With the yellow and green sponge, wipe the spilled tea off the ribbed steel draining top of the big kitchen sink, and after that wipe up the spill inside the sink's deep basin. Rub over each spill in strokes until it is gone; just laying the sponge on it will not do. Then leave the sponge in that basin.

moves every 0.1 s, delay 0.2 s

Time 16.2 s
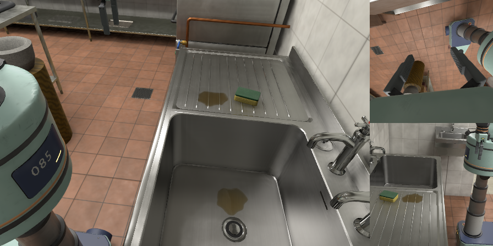C541 R444572445500600500490500400080e414442388

hold
R500502500
R500507500e500508500
R500516500e500516500
R500525500e500525501
R500533500e501530503
R500533500e501531502
R500532500e501531501
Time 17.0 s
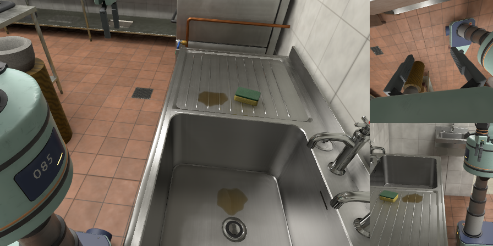C541 R444578445500600500490500400080e415448389

R499530499e500530500
R499530499e500530500
R499529500e500529500
R500528500e500529500
R500527500e500528499
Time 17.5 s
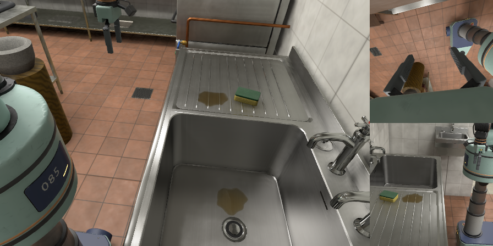C541 R444589445500600500490500400080e415458389

R500523500e499527497
R500516500e498520496
hold
hold
hold
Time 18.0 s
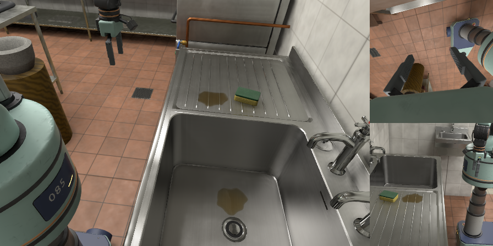C541 R444600445500600500490500400080e414469388

hold
R511502500500501499500
R524503501500502498500
R543504502501503496500
R557506503501504495500
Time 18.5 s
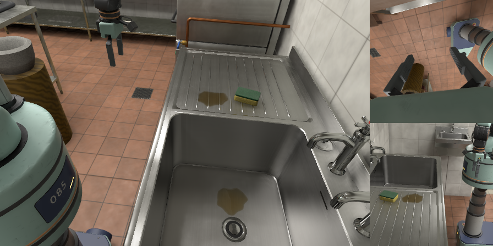C541 R445600445500600500490500401080e415470389

R567507503501505494500
R573508504501505494500
R576509504501505494500
R576509504501505494500
R576509503501505493500
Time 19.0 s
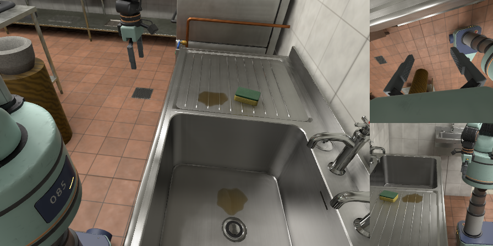C541 R468602446507600501484502401080e425476393

R576509503501505493500
R576510503501505493500
R576511504501505494500
R575511504501505494500
R576512504501505494500
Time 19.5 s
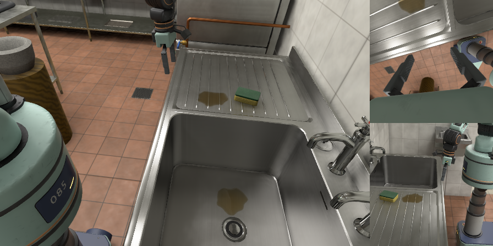C541 R497606446515599501478504403080e437486398

R575513503501505493500
R575514503500505493500
R575515504500505493500
R575517504500505493500
R573519504500505493500
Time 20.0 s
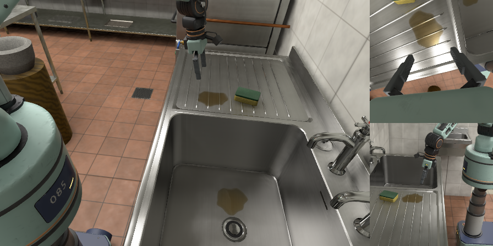C541 R527611447523597500472506404080e451501402

R572521504500505493500
R569523503500505493500
R563525503500505494500
R550523502500505494500
R537520502
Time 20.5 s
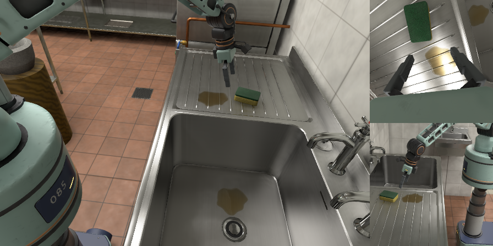C541 R555619448531595497466508406080e465524403

R521513502501502496500
R511506501
hold
hold
R500500500500500500500
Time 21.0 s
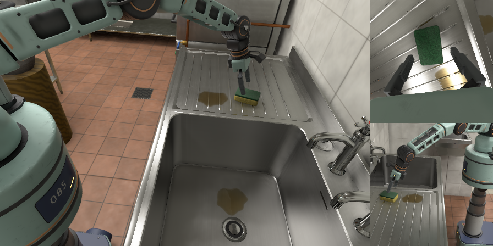C541 R567626448535594496462510408080e470537403

hold
hold
R504508501
R508516501
R511524501
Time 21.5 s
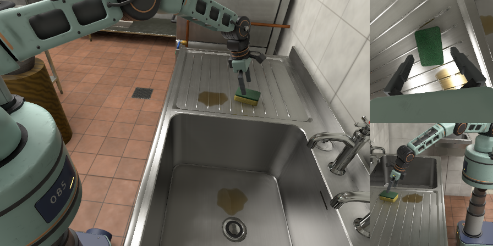C541 R567626448535593496462510408080e471538403

R512527500
R510524500
R508519499500500500470
R505512500
R503507500
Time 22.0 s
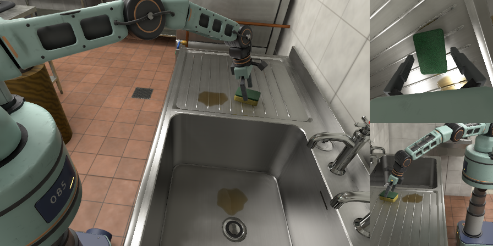C541 R571634448535593496462510408080e474552400

hold
hold
hold
hold
hold
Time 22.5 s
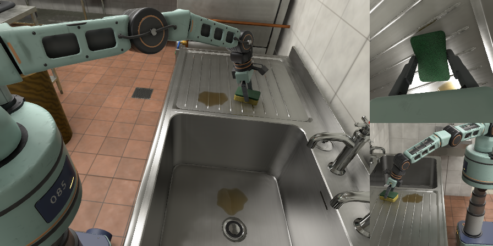C541 R572637448535594496462510408051e475556400

hold
R495493502
R490487505
R476482513499496500500
R462484520497491501500
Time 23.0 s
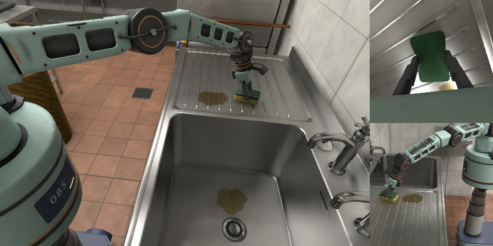C541 R572636448535594496462510408051e474554400

R450491527495485501500
R444499529493481502500
R449505527493481502500
R458509522493483501500
R473507514495488501500
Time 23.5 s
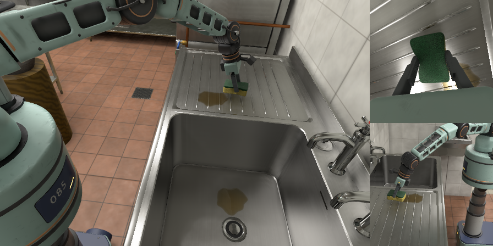C541 R559632456535594496474506404051e467539407

hold
R495501502
hold
hold
R499507495
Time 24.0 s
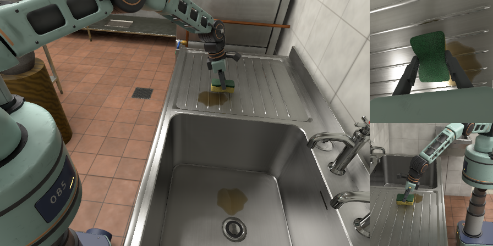C541 R548635462534594496490500401051e461536412

R499514488
R498514474
R497509461
R496503450
R495502444
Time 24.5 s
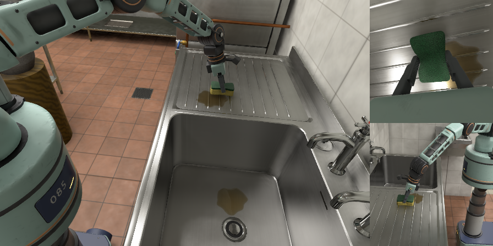C541 R548638458534594496490500401051e461533411

R493502443
R489501446
R479501461
R471501481
R473501509
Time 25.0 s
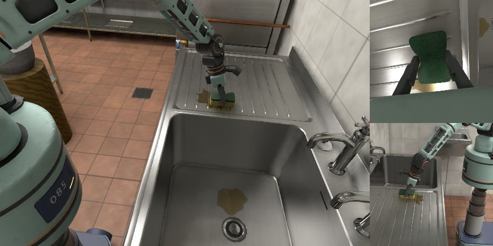C541 R545638438534594497490500401051e461519405

R481500532
R491501548
R497501556
R499501558
R496501557
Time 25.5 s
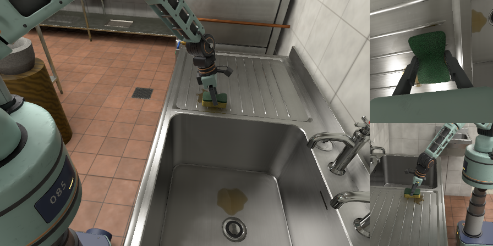C541 R537638443534594496490500401051e456520410

R485501543
R474500525
R471500497
R476500474
R484501456
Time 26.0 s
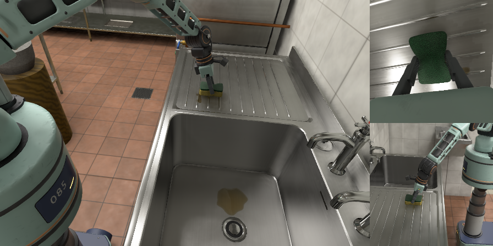C541 R534639460534594496489499401051e452525416

R490500448
R493500444
R495499446
R498489456
R501478468
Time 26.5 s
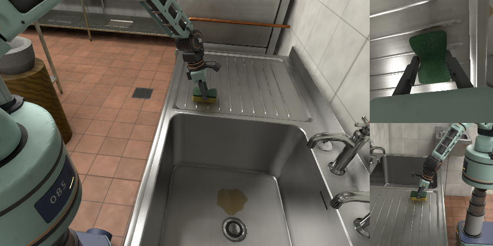C541 R528638446534594497490500401051e450515412

R507469469
R512468463500501500500
R515474455
R516483455
R511490468
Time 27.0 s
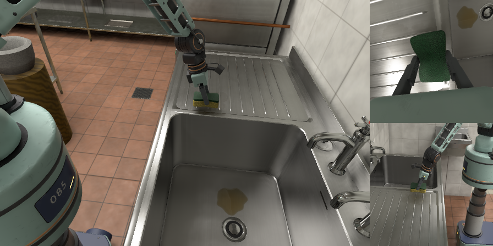C541 R529630429534594496489500401051e452502402

R507495482
hold
hold
hold
hold
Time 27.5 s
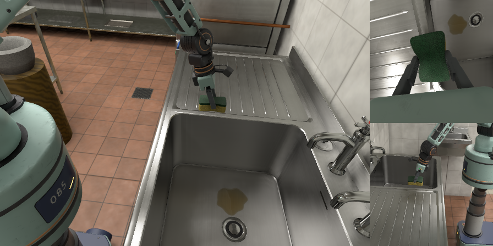C541 R532627419534594496489500401051e454499397

hold
R503500490500499500500
R507502478500497500500
R513506461500496500500
R518511449500494500500
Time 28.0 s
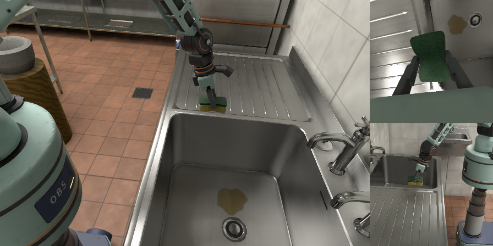C541 R533627418534594496489500401051e455498396

R520520441500494500500
R522528439500493500500
R520537440500493500500
R519544444500493500500
R517551448500494500500
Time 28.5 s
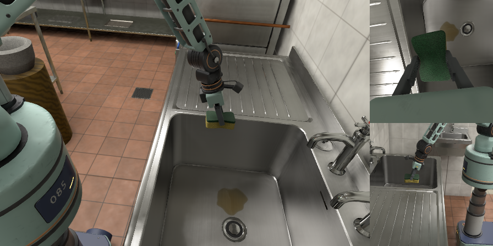C541 R539633397534594499497500400051e467500382

R516555453500494500500
R515559457500494500500
R514562461500493500500
R512565465501493500500
R511567468501493500500
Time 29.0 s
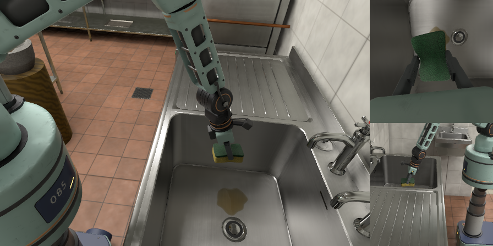C541 R546654378534594501506499400051e483515369

R509569471501493500500
R508570474500493500500
R507569477500493499500
R506566480500494499500
R505557483500495499500
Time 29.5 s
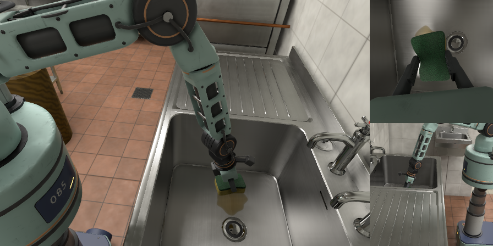C541 R550680366533594505515500401051e493539358

R503545487500496500500
R502528493500497500500
R501514496
hold
hold
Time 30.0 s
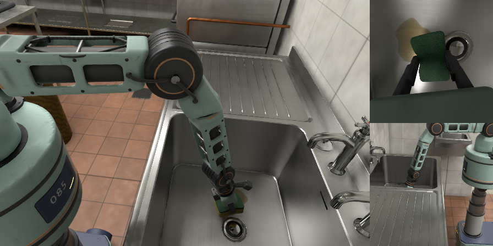C541 R551699361533594507521500402051e496555352

R500500500
hold
R500501500
R500509500
R501519500
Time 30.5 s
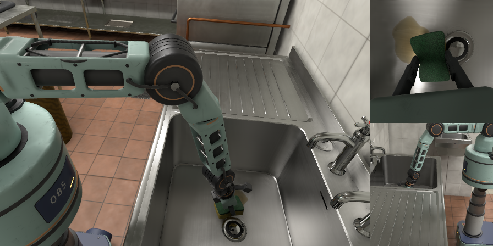C541 R551700361533594507522500402051e496556351

R501523500
R500522504
R496514520
R490507540
R487503558
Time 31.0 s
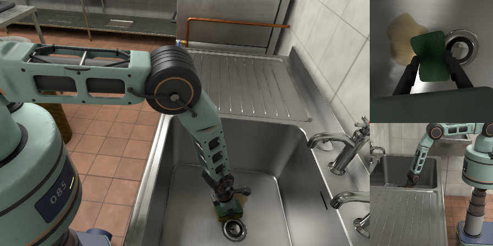C541 R552706361533594507522500402051e496562351

R489502564
R501501556
R515501539
R523501510
R525501482
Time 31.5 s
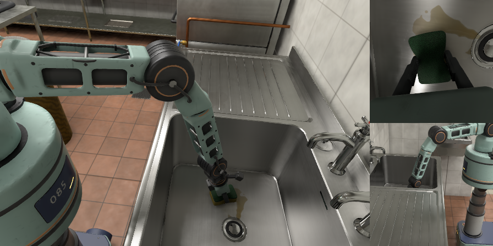C541 R549708379533594507522500402051e492565367

R521501461
R518500451
R517500447
R519500451
R523501473
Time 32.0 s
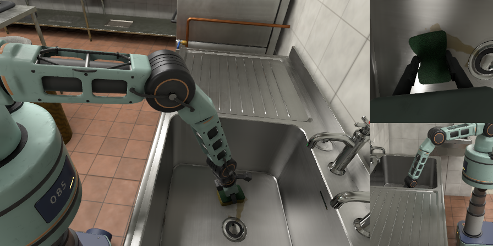C541 R557708375533594508522500402051e494568359

R525501501
R519501529
R508501546
R497500555
R490500555
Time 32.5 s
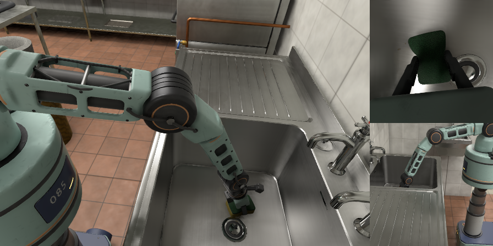C541 R566708368533594508522500402051e494573352

R490498545
R492496531
R496496517
R498497508
hold
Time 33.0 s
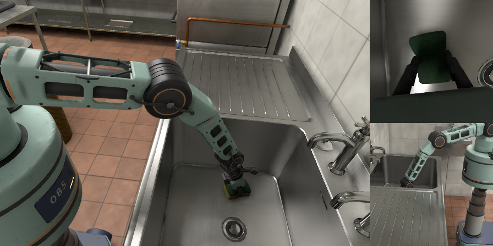C541 R564708385533594507522500402051e492574363

hold
hold
R499499500500500500529
hold
hold
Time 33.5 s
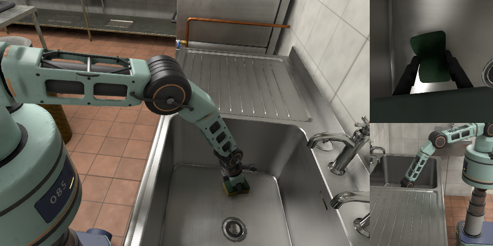C541 R564707387533594507522500402051e491573365

R500500500
hold
hold
hold
hold
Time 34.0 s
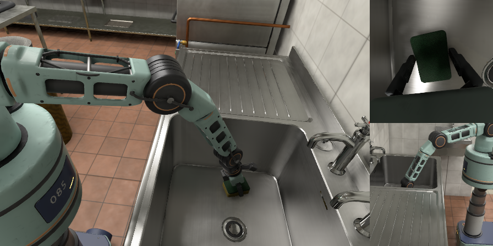C541 R564707387533594507522500402080e491573365

R499497500
R498485500
R496470500
R494451500
R491437500
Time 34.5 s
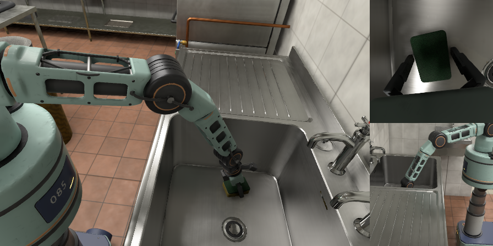C541 R563705387533594507522500402080e492569366

R488428500
R486424500
R485423499
R484423499
R483423498
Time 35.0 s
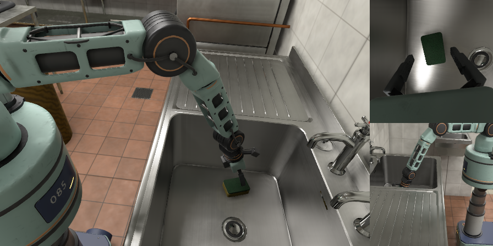C541 R560684387534594507522500402080e492547367

R481423498
R481425498e477430488
R480429497
R482439497
R485452498
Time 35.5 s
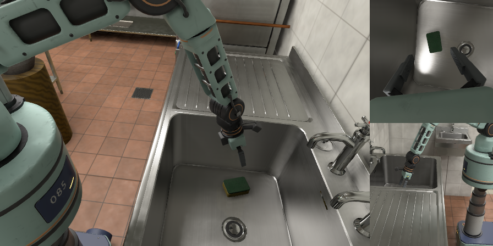C541 R554654387534594508522500402080e485518366

R490469499
hold
hold
R500498500
hold
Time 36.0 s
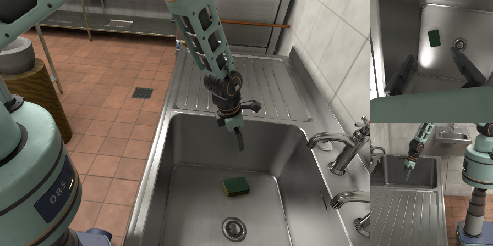C541 R548636386534594507522500402080e478502363

hold
hold
hold
hold
hold
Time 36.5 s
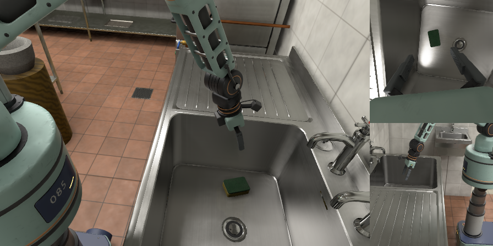C541 R548636386533594507522500402080e478501363

hold
hold
hold
hold
hold
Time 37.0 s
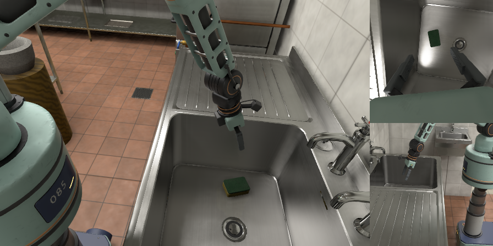C541 R548636386533594507522500402080e478502363

hold
hold
hold
hold
hold
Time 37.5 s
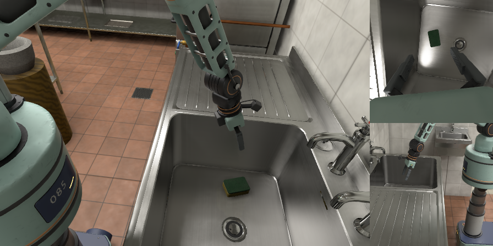C541 R548636386533594507522500402080e478502363

hold
hold
hold
hold
hold
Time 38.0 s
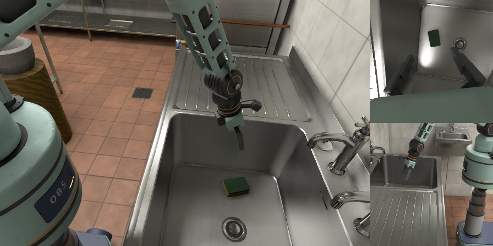C541 R548636386533594507522500402080e478502363

done
